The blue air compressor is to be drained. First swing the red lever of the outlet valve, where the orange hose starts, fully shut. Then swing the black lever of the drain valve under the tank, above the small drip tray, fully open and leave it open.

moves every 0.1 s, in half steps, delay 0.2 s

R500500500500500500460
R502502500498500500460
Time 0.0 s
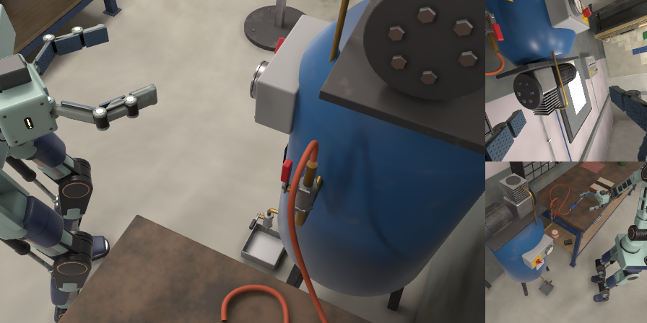C553 R457606373582507557443501582138e374531378

R504502499494502501460
R506504499487504501460
R508506500481506502460
R510510500475508503467
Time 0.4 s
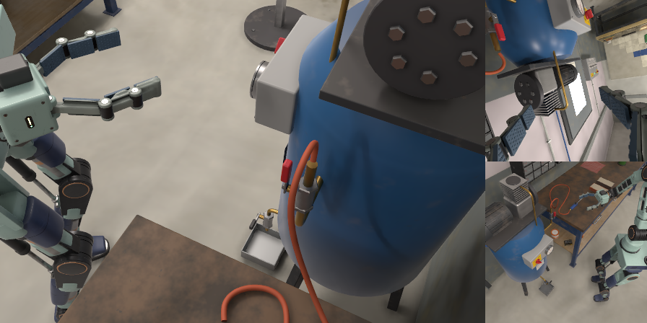C553 R458607373583510555444504583099e374530380

R515512499470508506500
R516512499466508507500
R519512498464506507500
R519514498463506509500
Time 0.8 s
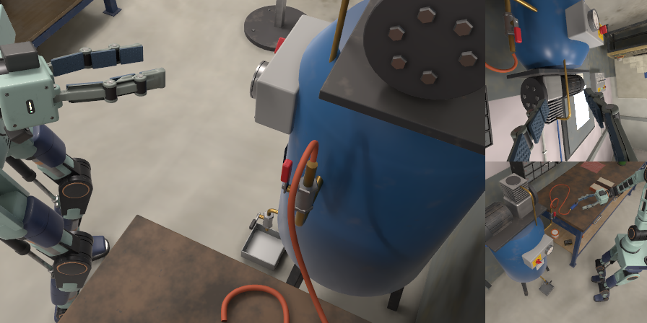C553 R461609373585524546449521583066e372526389

R519514498465504509500
R518514500463502511500
R519514498463502511500
R519512498465502511500
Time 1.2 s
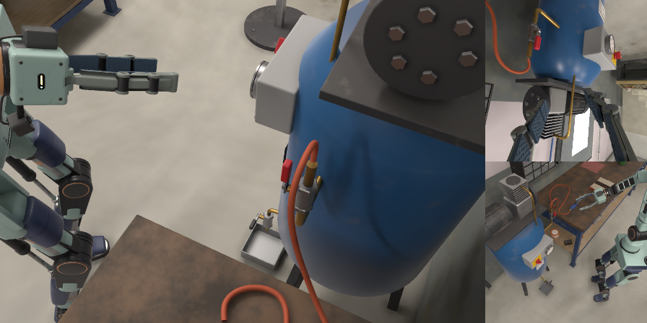C553 R466612372584541535449540576066e371522400

R518512500465500511500
R518512500465496513500
R519512498465496513500
R521512498465496513500
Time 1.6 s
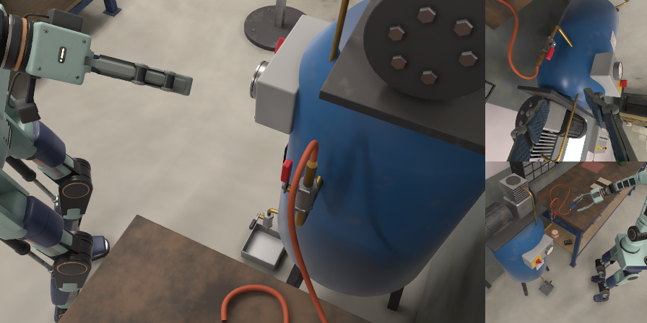C553 R469615372581554524446552566066e370521407

R520514500465494513500
R518514500467492513500
R519514498468490516500
R521512498468490516500
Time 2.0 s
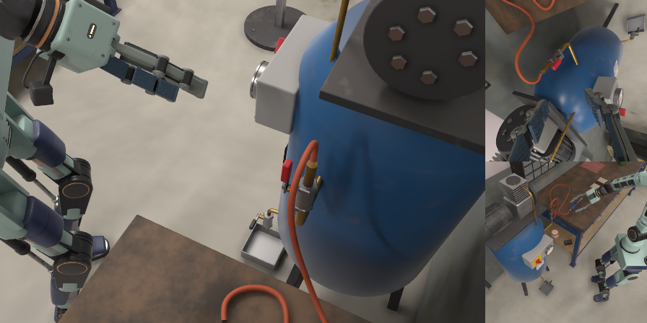C553 R474617372574566511437562547066e369520412

R523512499467488513500
R523512499469488514500
R523514499470486516500
R525514499470484514500
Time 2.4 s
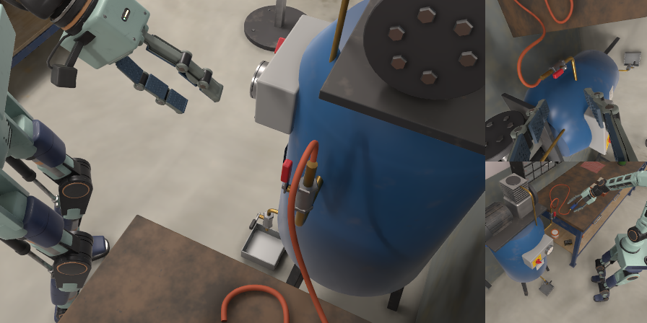C553 R479621372564577498426563524066e371520412

R525516499470482514500
R525516499470480514500
R525514499470480514500
R525516499473478513500
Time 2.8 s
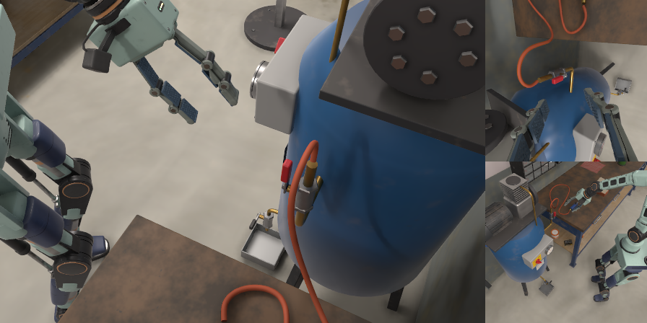C553 R484624372557582490418558503066e375521410

R527516499473476513500
R525518499475476513500
R525516499475474511500
R525516497476472509500
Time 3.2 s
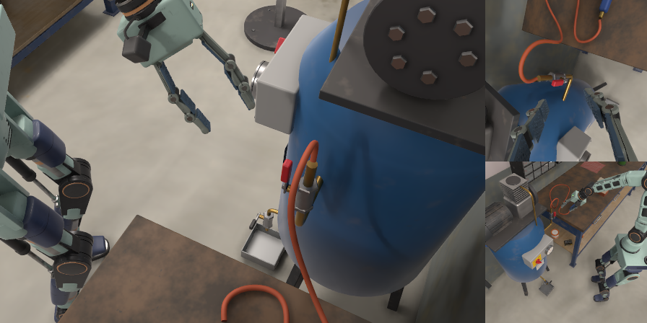C553 R490627371551584482415547478066e382523409

R525518499478472508500
R525518497478472508500
R525518499478470508500
R525520499480470506500
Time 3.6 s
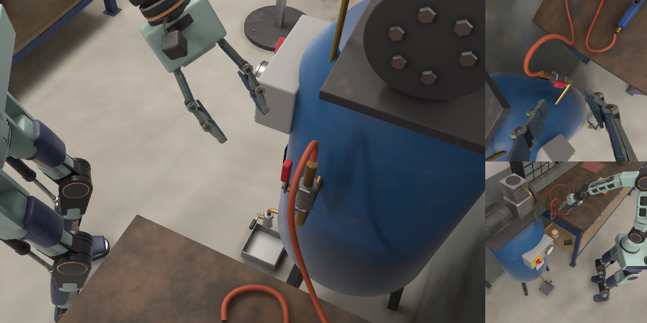C553 R495631371549584477419535453066e389525408

R523518497480470506500
R521518496480470506500e521512486
R521518496480470506500e521512486
R521520496480470506500e521512488
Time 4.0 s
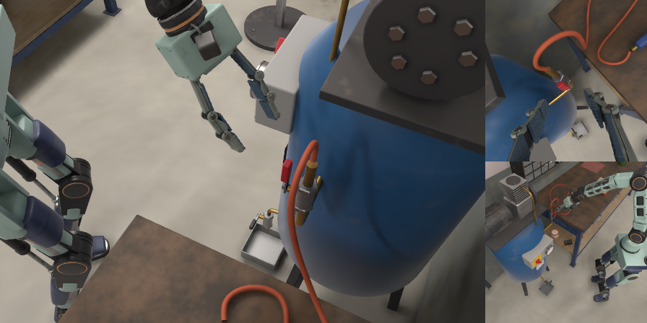C553 R501635371550583475433520429066e396528405

R519518498480470506500
R515516497485474505500
R513512499489480506500
R509510498491486504500
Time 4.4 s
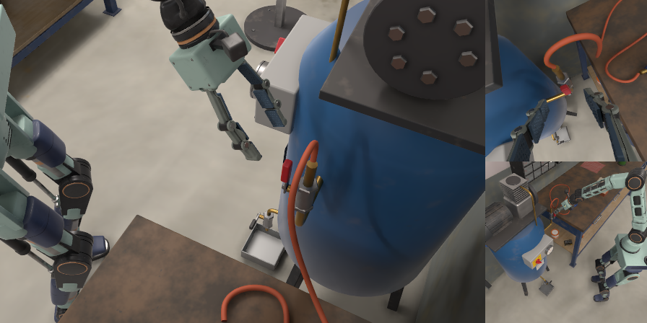C553 R505639370551582475448507415066e399530404

R504506499493490503500
R500504498496494501500
hold
hold
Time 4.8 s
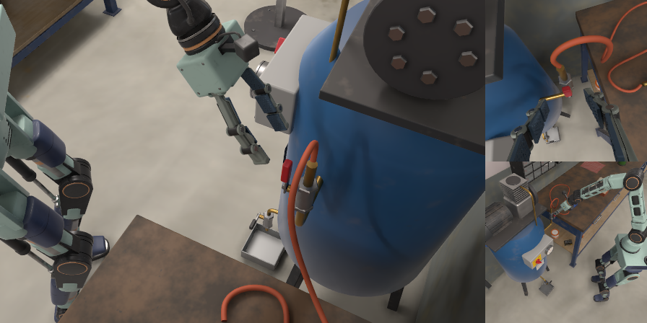C553 R506641369552582475457500410066e402531402

hold
R504506499500500500480
R511516496
R518530493
R522538490
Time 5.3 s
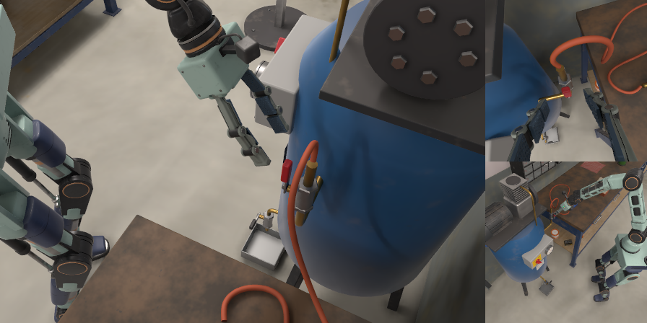C553 R507642369552582475457499410062e402532402

R523540488
R520534492
R516522493
R509512496500500500460
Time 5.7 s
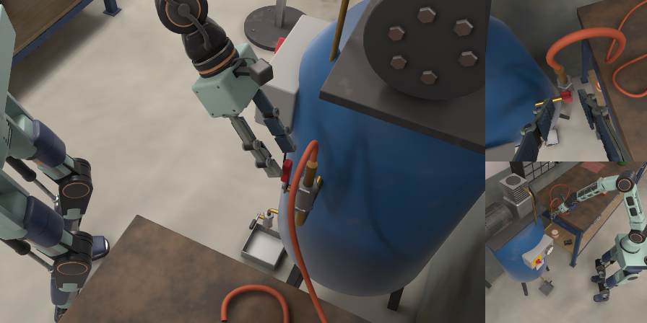C553 R512650367551582475457499410046e409536401

R501506496500500500460
R499500496500500500460
R499500496500500500462
R499500496
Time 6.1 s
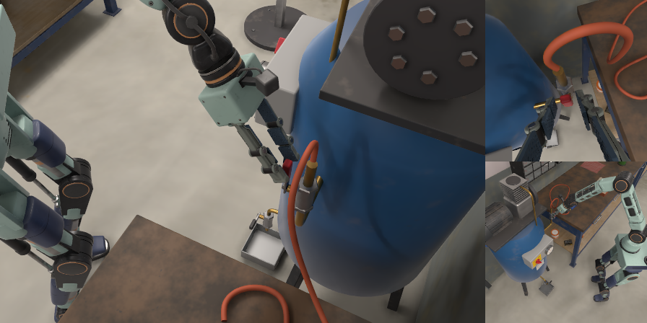C553 R513653366551582475457499410032e412539400

R497500493503502496500
R496500491507504493500
R493502486513508488500
R490502480517514485500
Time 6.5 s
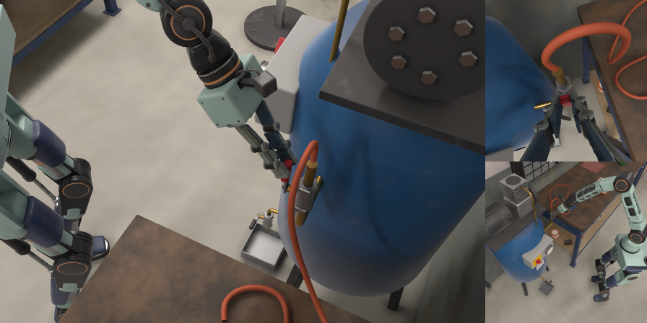C553 R513653366553582476456502410018e412538399

R489506475524522483500
R487508473528528483500
R487510473528530485500
R487512473527530489500
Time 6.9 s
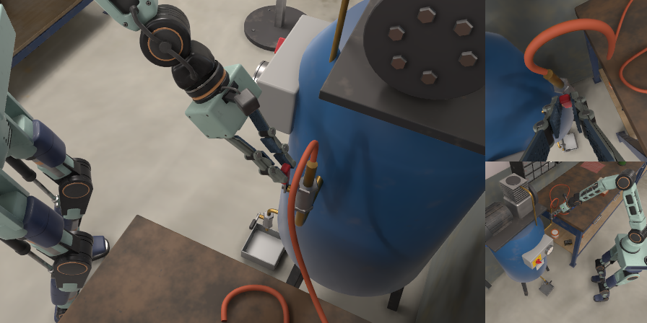C553 R512653363562577483449523417019e408538392

R487514473527532489500
R489516473528532492500
R489516475528532494500
R490518478527532495500
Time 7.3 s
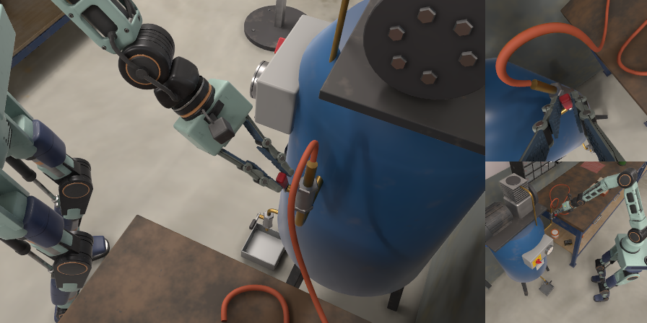C553 R510654360566574486438543435020e406540385

R490520478529532498500
R490522480531532500500
R490524480531530500500
R490526481531530500500
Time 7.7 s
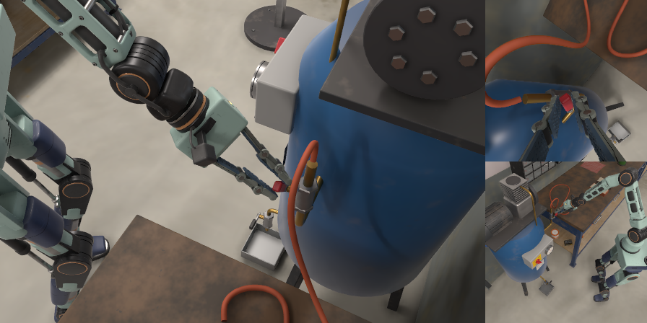C553 R509656357567573488430556455022e404541381

R491528482530528502500
R491532484532526503500
R493536486532526503500
R493540486532524503500
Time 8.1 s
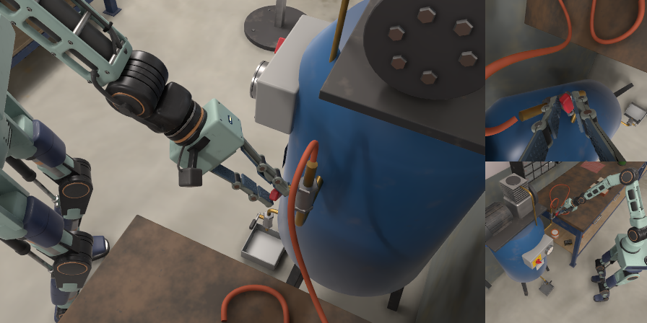C553 R508659355567574493426565486022e400546370

R494544491532522503500
R495548493532522503500
R496552497531522500500
R498552502529520500500
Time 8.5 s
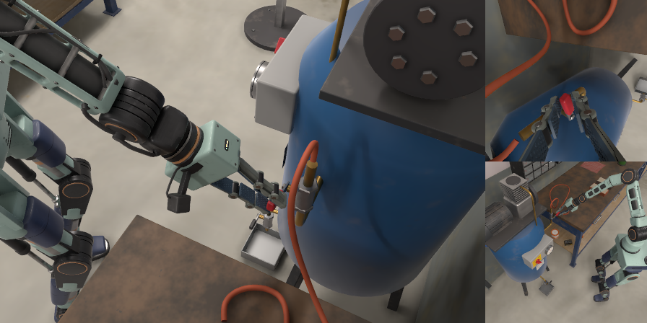C553 R507663353568574499427567512022e397552361

R497548504525516499500
R497542505518508500500
R497536505514502501500
R494536507514502501500
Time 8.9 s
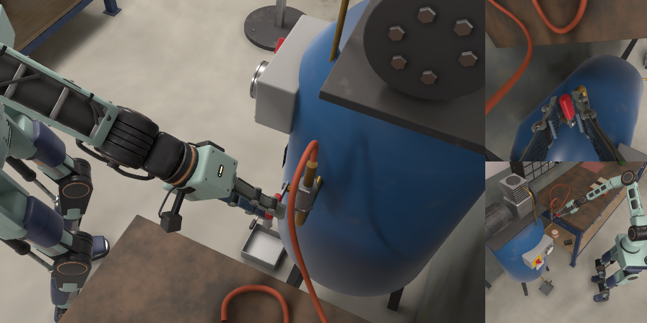C553 R508668352572569504434566535022e392562350

hold
hold
hold
R493524507505502505528
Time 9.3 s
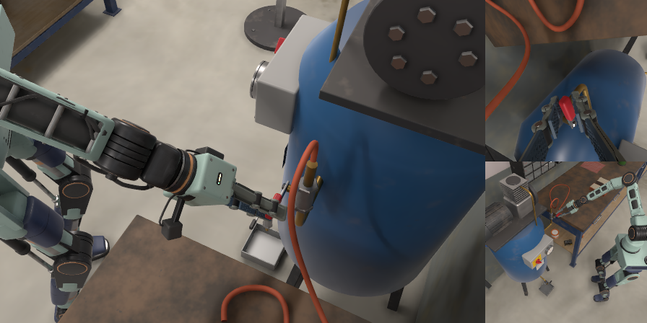C553 R508669351573568507435567537022e390566347

R495518505504500503500
R497510504502500500500
R498504502
R492496500502502500500
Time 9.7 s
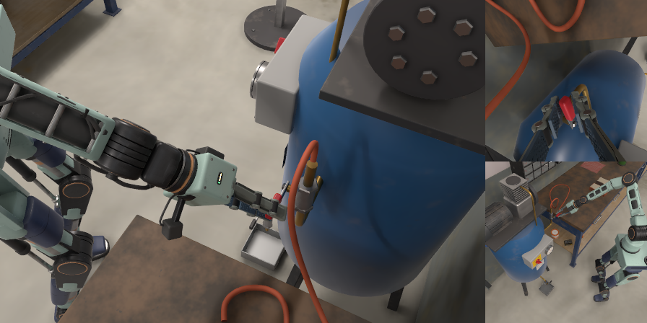C553 R508669351573568507435567536022e390566347

R482488500
R465470499
R449460502500500500524
R433456509500500502500
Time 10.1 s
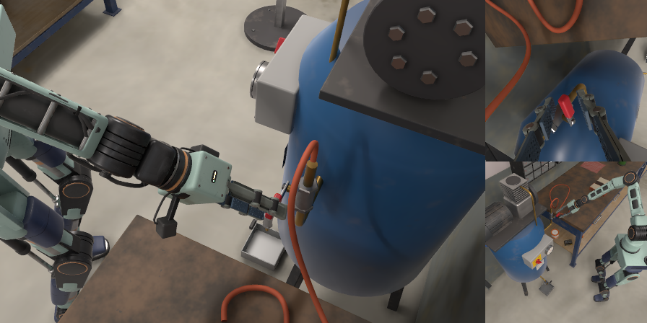C553 R504666351573568507435566537050e385563348

R426464521
R433486537499500504500
R445512550499502504500
R462538566499502504500
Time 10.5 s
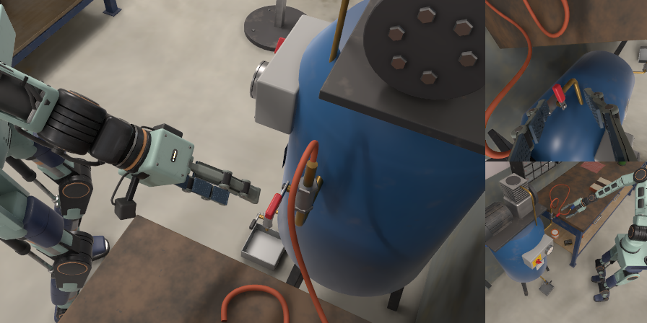C553 R491659354572569506434566537066e375555350

R470558577499500504500e551488521
R481570580499500506500e576500520
R492574578e585516515
R496578577499502504500e594532511
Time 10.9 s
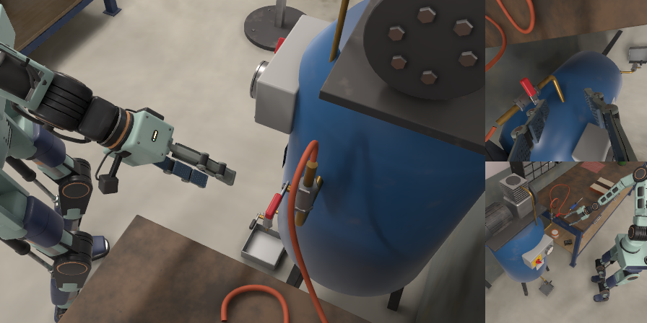C553 R482670372570571505433564537066e382550356

R501580576497502505500e598544510
R505578573e597552514
R507580573499500504500e595562516
R511580574499500504500e594570519
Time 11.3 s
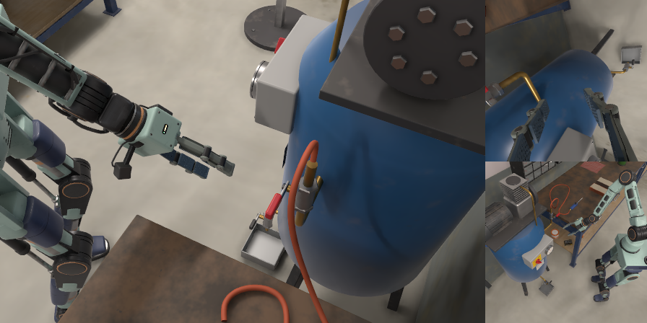C553 R483687388569573503432563536066e403560358

R514582572499502506500e590576527
R514582572
R514578570497500504500
R514578570497500504500
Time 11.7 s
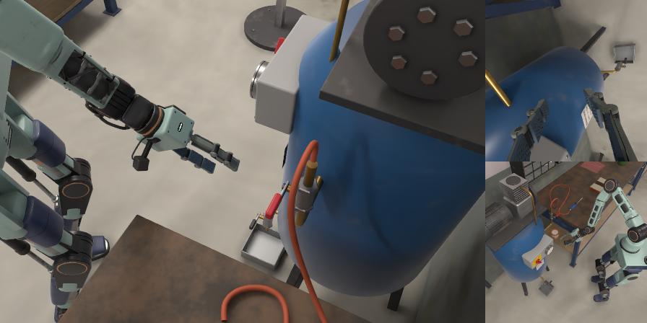C553 R485703402567575502430561537066e418572362

R516580571499502504500
R518580571499502504500
R518578569499500504500
R518580571499500504500
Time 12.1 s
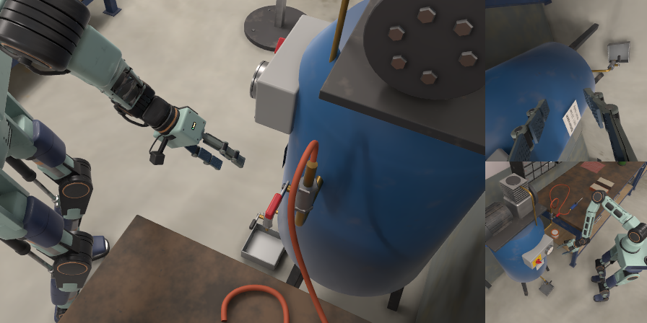C553 R489723420565576500429560536066e437595374

R520578570
R520578572499500504500
R519572567497502504500
R515558554497502504500
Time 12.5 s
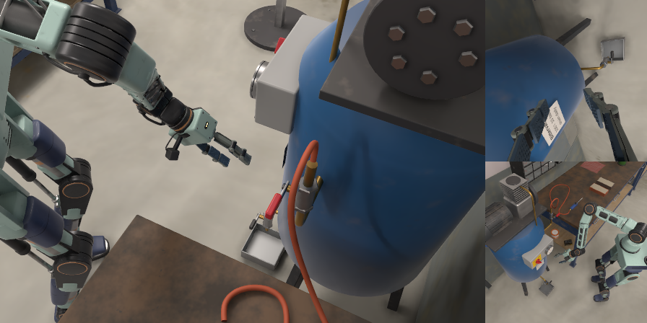C553 R493739433563578500428559536066e444608384

R513548544
R510532531
R506522522
R504510511
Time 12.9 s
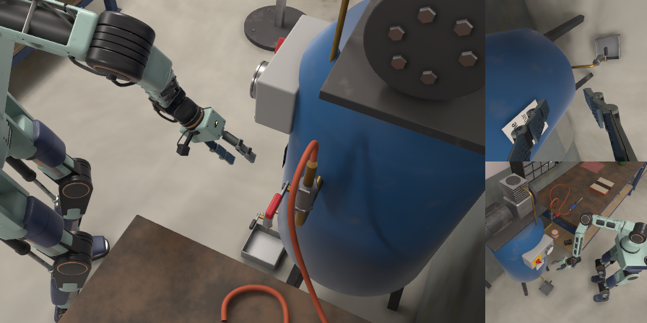C553 R497751444561579498427558536066e448621398

hold
hold
hold
R500504500500500502500
R500510500e498510498
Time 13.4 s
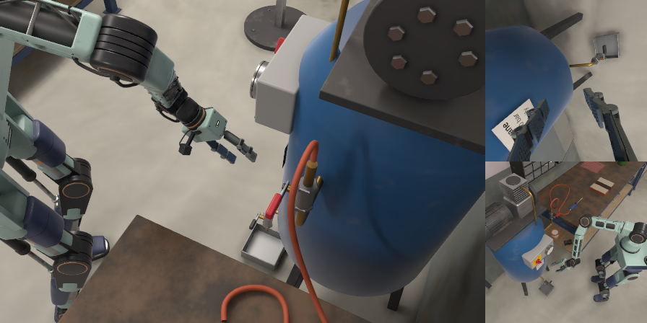C553 R497753446561579498427558536066e448624401

R500518500e499520496
R498526500e500526498
R500532500e500532498
R500536500e500538498
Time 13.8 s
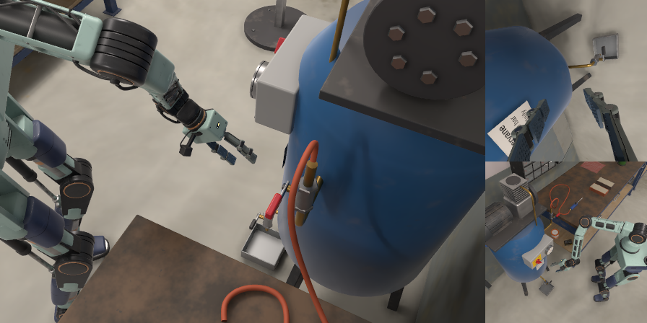C553 R497755446561580498426557536066e448626401

R500544500e500544500
R500552500e500550502
R500556500e500554502
R500550500e500550500
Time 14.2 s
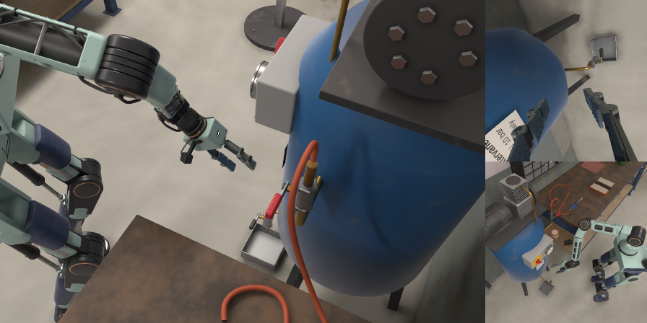C553 R497763446561579498426557536066e448635400

R500544500e500544500
R500542500e500542500
R500542500e500542500
R500542500e500542500
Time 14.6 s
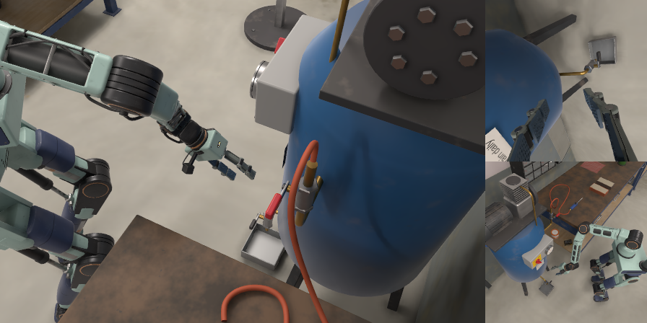C553 R497775446561579498426557536066e448646401

R500540500e500540500
R500538500e500538500
R500538500e500538500
R500538500e500538500
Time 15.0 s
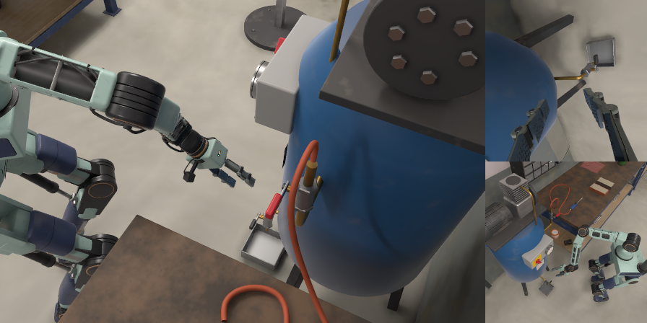C553 R497784446561579498426557536066e448655401

R500538500e500538500
R500538500e500538500
R500538500e500538500
R500538500e500538500
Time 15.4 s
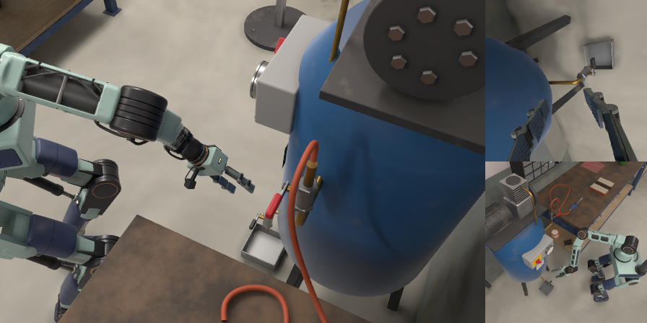C553 R497793446561579498426557536066e448665401

R500538500e500538500
R500538500e500538500
R500538500e500538500
R500538500e500538500
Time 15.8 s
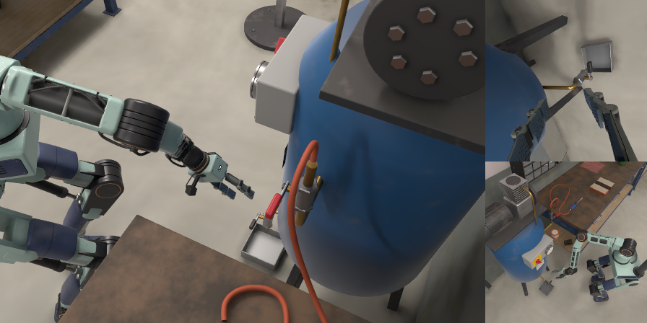C553 R497801446561579498426557536066e448672401

R500538500e500538500
R500536500e500536500
R500534500e500536500
R500534500e500534500
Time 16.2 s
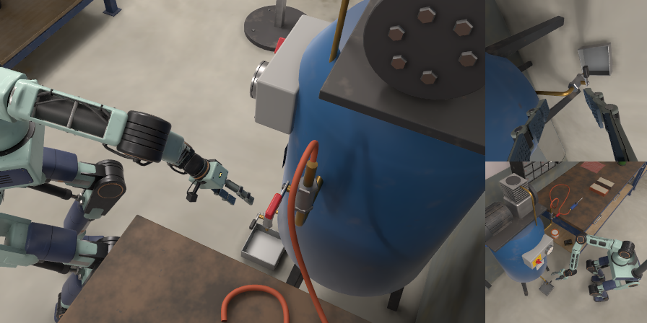C553 R497810446561579498426557536066e448682401

R500534500e500534500
R500534500e500534500
R500536500e500536500
R500536500e500536500
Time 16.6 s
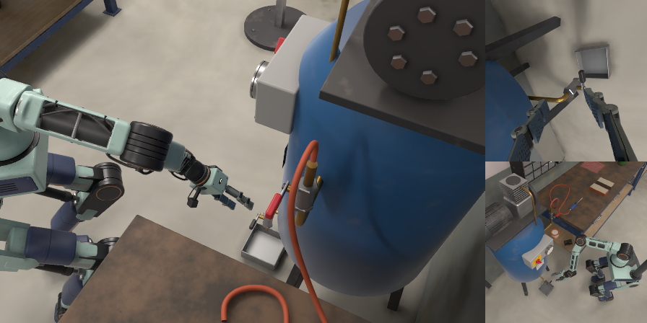C553 R497818446561579498426557536066e448690401

R500536500e500536500
R500534500e500534500
R500534500e500534500
R500532500e500532500
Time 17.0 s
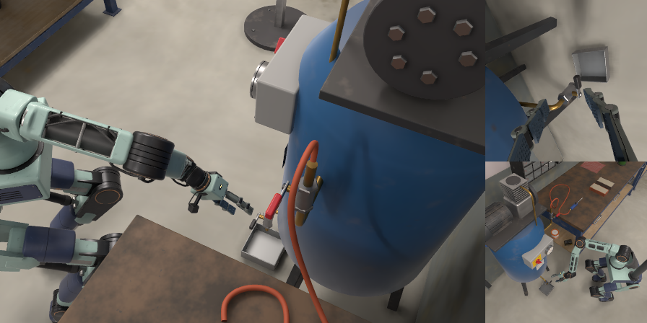C553 R497826446561579498426557536066e448697401

R500532500e500532500
R500532500e500532500
R500532500e500532498
R500526500e503528496
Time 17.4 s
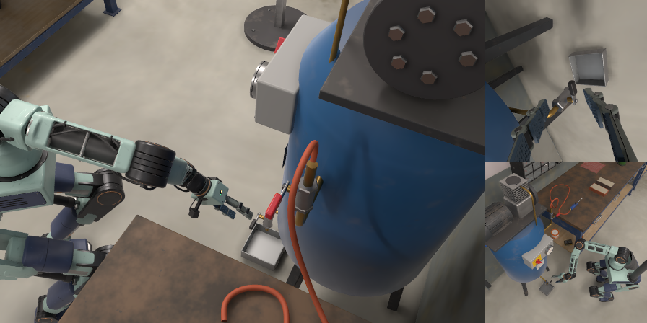C553 R497833446561579498426557536066e448704401

R500518500e502520498
R500512500
hold
hold
